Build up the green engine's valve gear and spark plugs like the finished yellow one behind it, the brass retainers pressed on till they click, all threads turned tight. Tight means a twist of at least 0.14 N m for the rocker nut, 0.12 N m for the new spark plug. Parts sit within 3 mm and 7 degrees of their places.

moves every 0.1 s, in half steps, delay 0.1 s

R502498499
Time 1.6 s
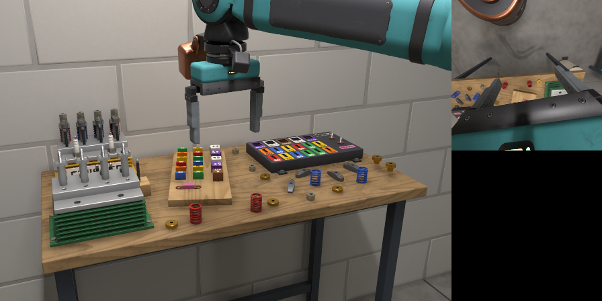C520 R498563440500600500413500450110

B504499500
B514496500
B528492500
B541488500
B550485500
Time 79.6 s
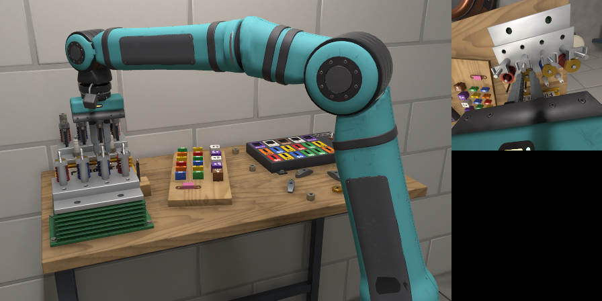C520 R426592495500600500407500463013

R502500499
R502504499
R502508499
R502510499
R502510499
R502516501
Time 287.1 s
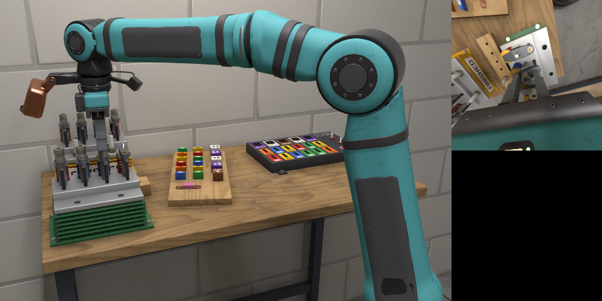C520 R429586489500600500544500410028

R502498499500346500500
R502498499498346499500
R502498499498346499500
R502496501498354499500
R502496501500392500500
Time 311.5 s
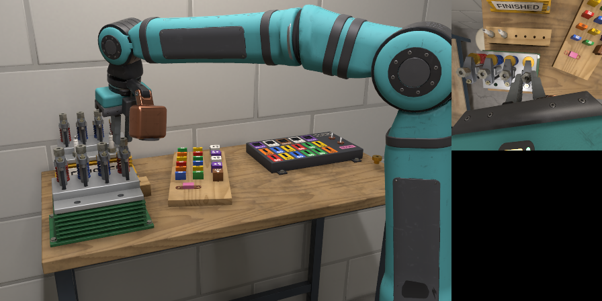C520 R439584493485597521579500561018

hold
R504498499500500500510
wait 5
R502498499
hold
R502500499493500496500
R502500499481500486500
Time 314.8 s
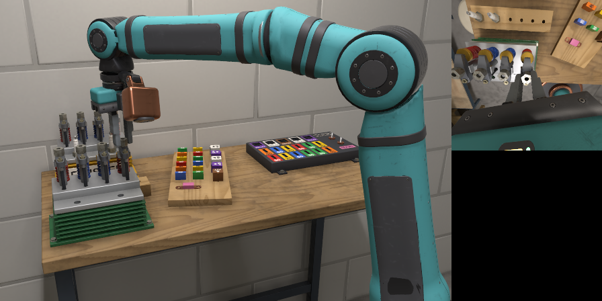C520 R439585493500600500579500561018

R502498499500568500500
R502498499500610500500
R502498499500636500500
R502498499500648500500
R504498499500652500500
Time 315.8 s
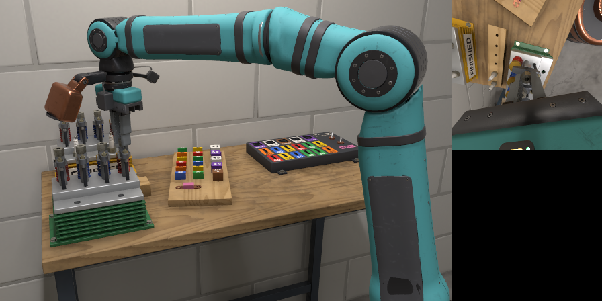C520 R439585493500600500559500419018

R505498497501654498500
R505498497501654498500
R505498497501654498500
R505498497501654498500
R505498497501654498500
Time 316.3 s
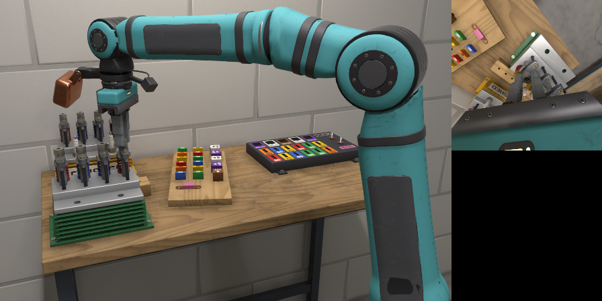C520 R439585493499600500470500404018

R505498497499654498500
R505498497499654498500
R505498497499652498500
R506498495499652498500
R504498495498654499500
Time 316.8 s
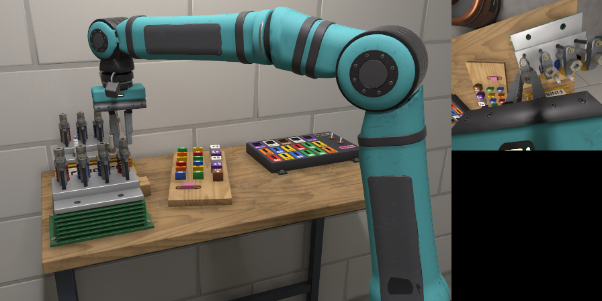C520 R439585493499600500403500477018

R504498495498654499500
R503498497498654499500
R503498497498654499500
R503498497498654499500
R503498497498654499500
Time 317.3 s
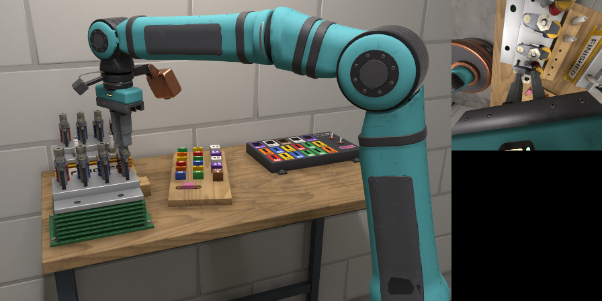C520 R439585493500600501431499572018

R503498497498652499500
R503498497498640499500
R503498497500598500500
R503498497500554500510
hold
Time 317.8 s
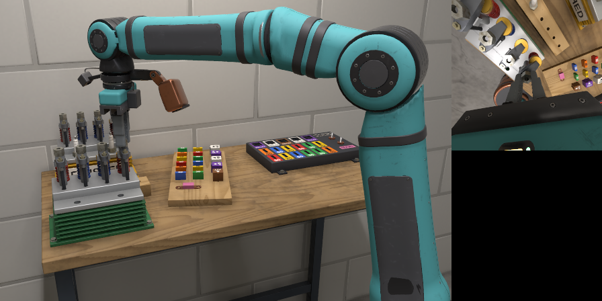C520 R439585493500600501523499597018

hold
R502496501
R502496501499488502500
R502496501499446502500
R502498499500402500500
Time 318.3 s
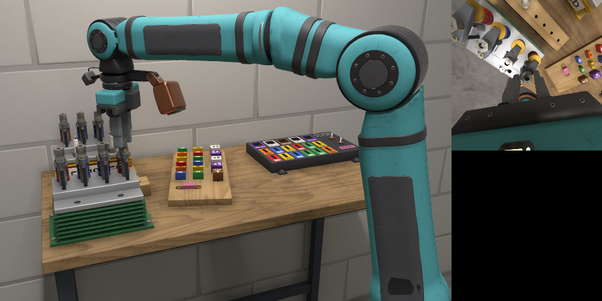C520 R439585493500600500527500596028

R502498499500368500500
R502498499500354500500
R502496499500348500500
R502496499500346500500
R502496499500346500500
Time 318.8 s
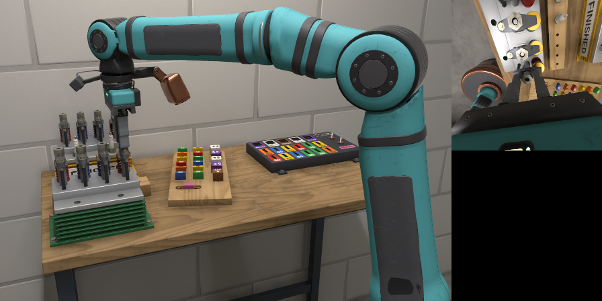C520 R439585493500600500441500581028

R502498499499346502500
R502498499499346502500
R504498499499346502500
R504496499499346502500
R504496499499346502500
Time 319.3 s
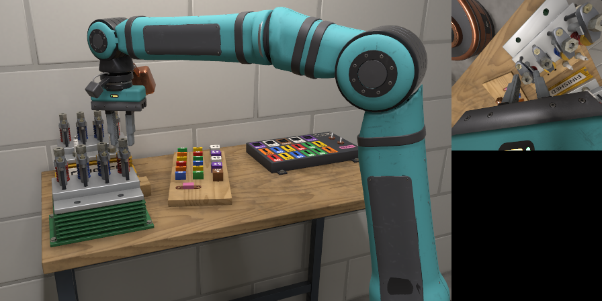C520 R439585493500600500400500501028

R502496501499346502500
R502498501499346502500
R502498501499346502500
R502498499499346502500
R502496499499346502500
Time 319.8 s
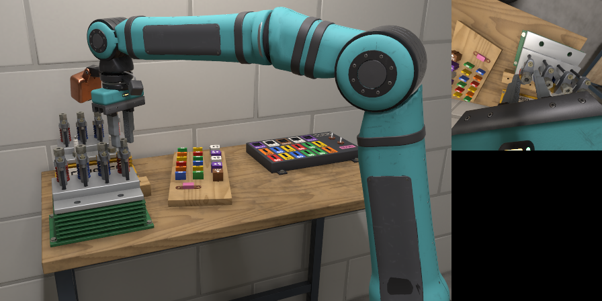C520 R439585493500600500448500414028

R502496499499346502500
R502496499499346502500
R504498499500346500500
R504498499500346500500
R502498501500346500500
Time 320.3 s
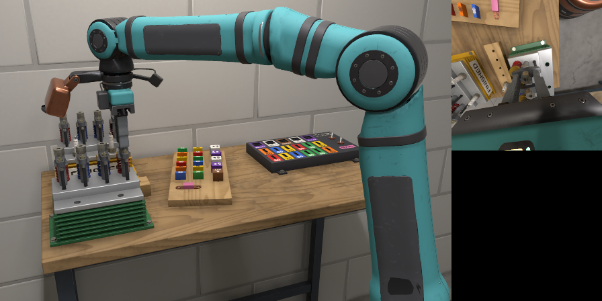C520 R439585493500600500548500412028

R502496501498346499500
R502496501498346499500
R502496499498354499500
R502498499500392500500
R502498499500436500500
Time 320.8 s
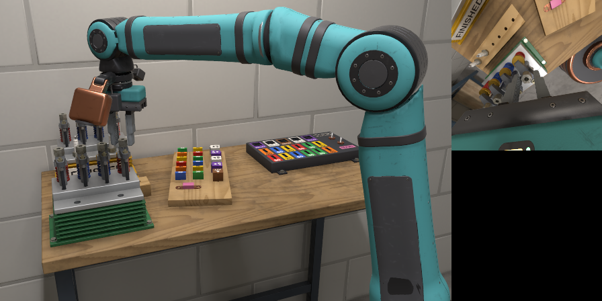C520 R439585493500600500600500496028

hold
hold
hold
hold
R504496499500500500472
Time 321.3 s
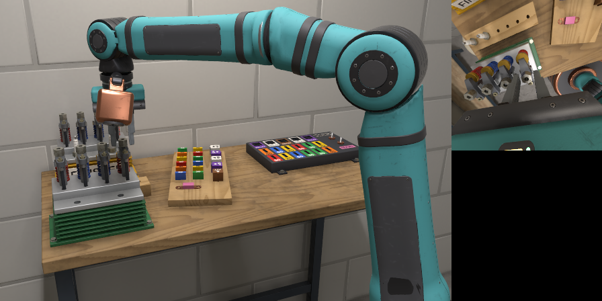C520 R439585493500600500597500524028

hold
hold
hold
R502498501
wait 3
R502498499500508500500
R502498499500546500500
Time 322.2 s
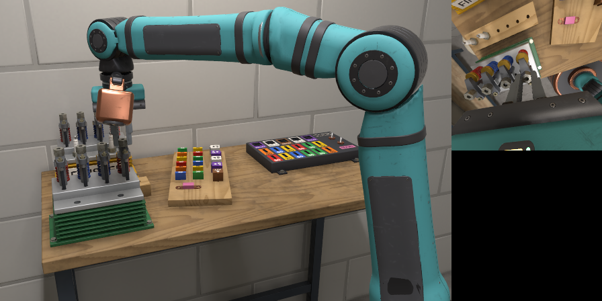C520 R439585493500600500597500524018

R502498499500592500500
R502498499500628500500
R504498499500644500500
R504498499500650500500
R504498499500652500500
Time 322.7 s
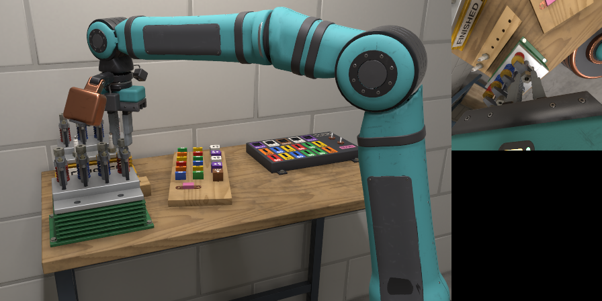C520 R439585493500600500591500458018

R504498499501654498500
R504498499501654498500
R504498499501654498500
R505498497501654498500
R505498497501654498500
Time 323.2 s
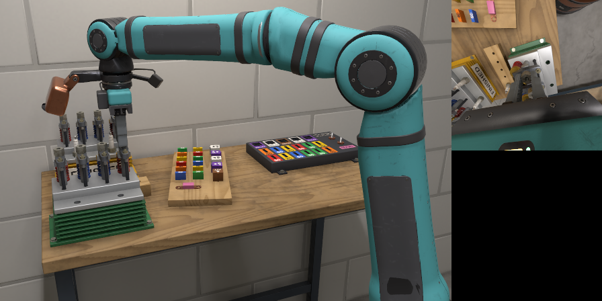C520 R439585493500600500510500401018

R505498497501654498500
R505498497501654498500
R505498497501654498500
R505498497501654498500
R506498495499654498500
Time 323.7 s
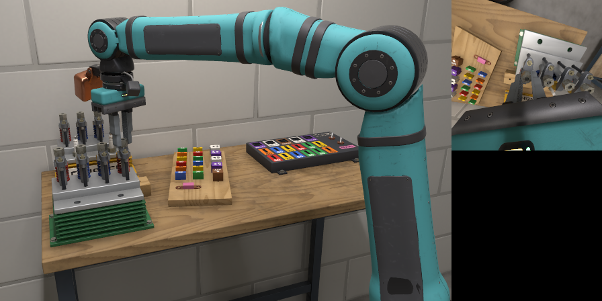C520 R439585493499600500426500433018

R506498495499654498500
R506498495499654498500
R504498495499654498500
R504498495498654499500
R504498495498654499500
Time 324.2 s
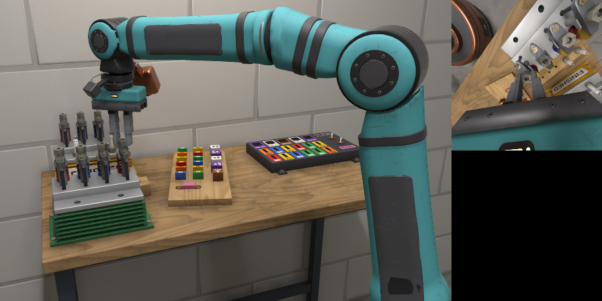C520 R439585493499600501404499529018

R503498497498654499500
R503498497498654499500
R501498496498654499500
R501498496498650499500
R501498496498616499500
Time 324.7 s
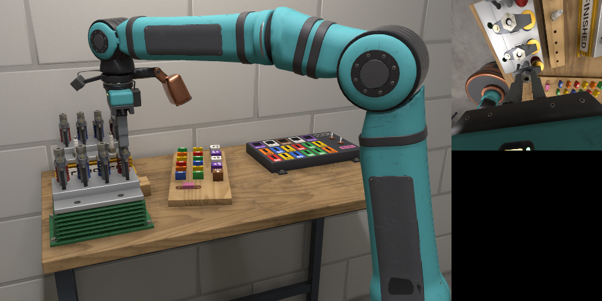C520 R439585493500600501487499599018

R501498496498572499510
hold
R502498499499508502500
R504496501499466502500
R504496501499418502500
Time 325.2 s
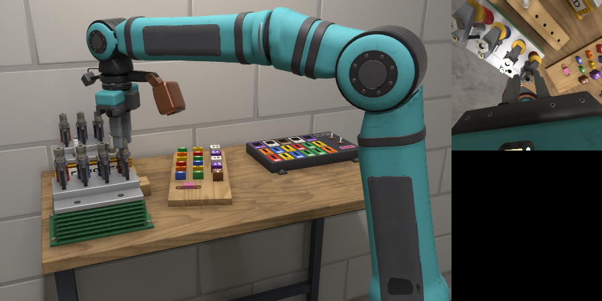C520 R439586493500600500528500596028

R502496499500378500500
R502498499500358500500
R502498499500350500500
R502498499500348500500
R502496499500346500500
